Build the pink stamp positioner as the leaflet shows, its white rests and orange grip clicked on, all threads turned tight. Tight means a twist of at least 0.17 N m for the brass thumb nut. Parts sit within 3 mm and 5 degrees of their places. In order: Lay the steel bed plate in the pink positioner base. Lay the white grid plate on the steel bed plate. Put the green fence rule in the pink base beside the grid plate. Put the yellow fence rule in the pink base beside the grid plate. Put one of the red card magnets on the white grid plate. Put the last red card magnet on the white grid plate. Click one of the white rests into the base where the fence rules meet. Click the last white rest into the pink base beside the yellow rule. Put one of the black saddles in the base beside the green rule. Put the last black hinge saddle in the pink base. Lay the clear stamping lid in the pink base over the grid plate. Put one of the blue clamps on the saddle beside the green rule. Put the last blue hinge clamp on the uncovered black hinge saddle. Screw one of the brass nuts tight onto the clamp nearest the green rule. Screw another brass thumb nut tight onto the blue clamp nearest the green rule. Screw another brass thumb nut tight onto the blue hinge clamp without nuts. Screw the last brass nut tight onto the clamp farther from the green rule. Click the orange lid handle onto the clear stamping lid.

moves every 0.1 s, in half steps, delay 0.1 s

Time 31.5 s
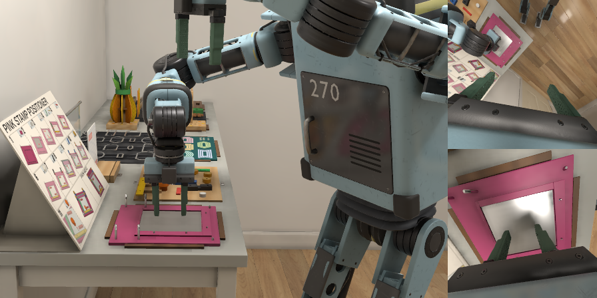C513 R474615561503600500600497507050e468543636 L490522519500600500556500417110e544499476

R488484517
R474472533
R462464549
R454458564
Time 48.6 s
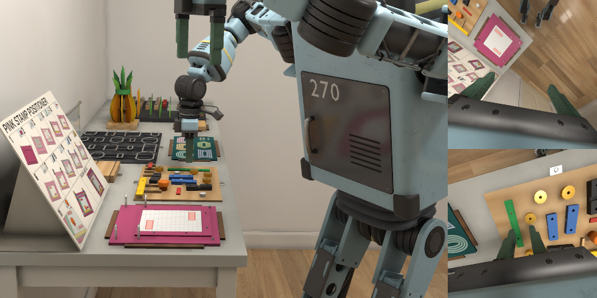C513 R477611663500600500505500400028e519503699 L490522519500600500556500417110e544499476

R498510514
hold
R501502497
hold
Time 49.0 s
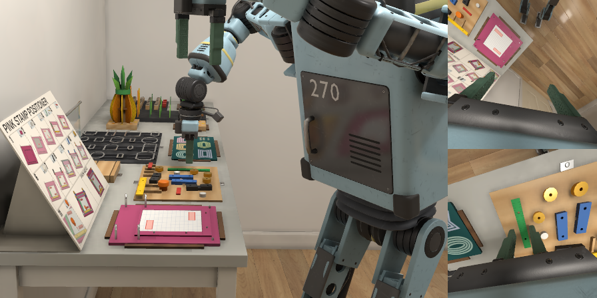C513 R477612666500600500504500400028e520502699 L490522519500600500556500417110e544499476

hold
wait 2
R498504501
R498508501
R498516501499500498500
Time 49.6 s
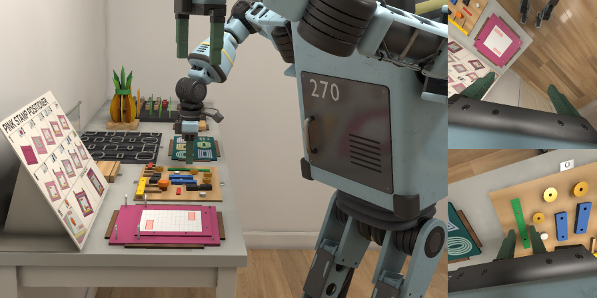C513 R477613666500600500504500400028e520502699 L490522519500600500556500417110e544499476

R499522503
R499524503
R498520501
R498514501
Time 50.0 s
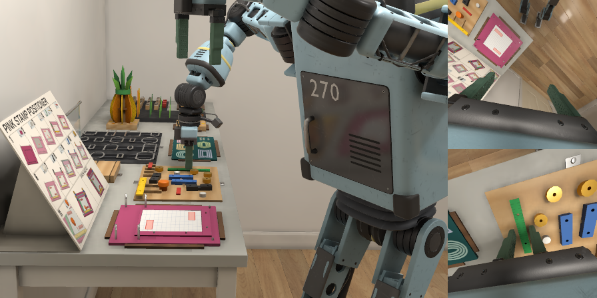C513 R476618666500600499504499400028e517504698 L489522519500600500556500417110e544499476

R500508500
hold
R500502500
R500500500500500500495
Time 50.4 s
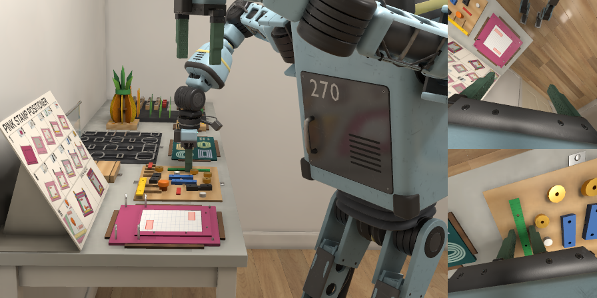C513 R476619666500600500504500400028e515505697 L490522519500600500556500417110e544499476

R500500500
R500500500500500500495
R500500500500500500495
R500500500500500500495
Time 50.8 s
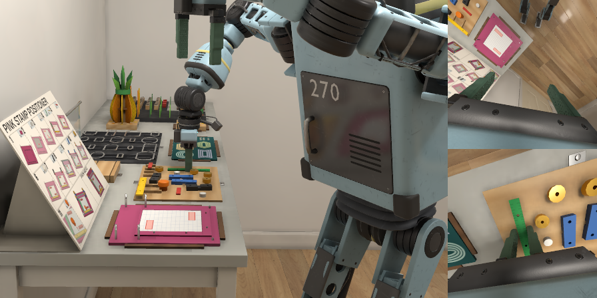C513 R476619666500600500504500400018e515505697 L490522519500600500556500417110e544499476

R500500500500500500495
hold
R500500500500500500495
R500498500
R500492500
R500486500e513498504
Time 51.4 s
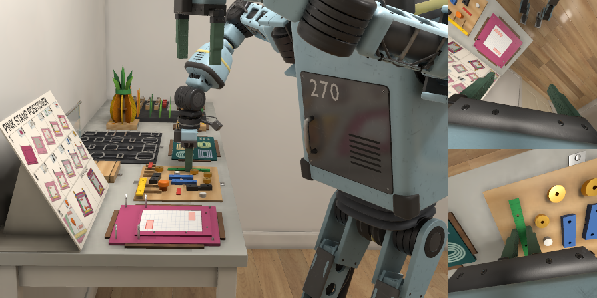C513 R476619666500600500504500400017e515505697 L489522519500600500556500417110e544499476

R500474496e519494506
R500462487e521490505
R500458469
R501464445
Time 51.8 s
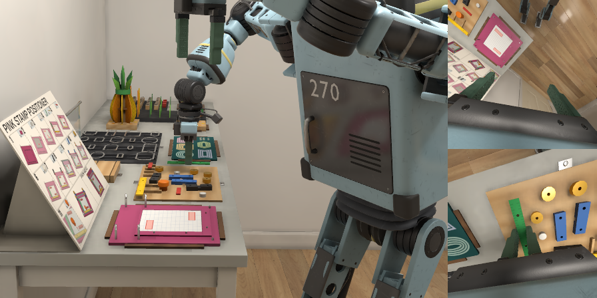C513 R476612664500600500504500400017e519504699 L490522519500600500556500417110e544499476

R500474421
R499486404
R498492394
R498496391
